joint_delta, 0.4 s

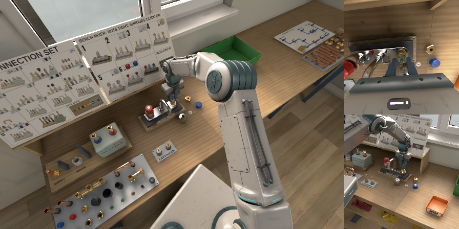R joints -49 60 18 71 -20 52 -3, 387 550 102, 0 0 -100, 96 -27 0, 26. Torso joints 588. Base. Head 41 58. Camera -24 196 797, 40 35 -85, 66 -75 0

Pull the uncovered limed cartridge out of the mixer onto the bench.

R503501503502502495497474 B500500500 E500500
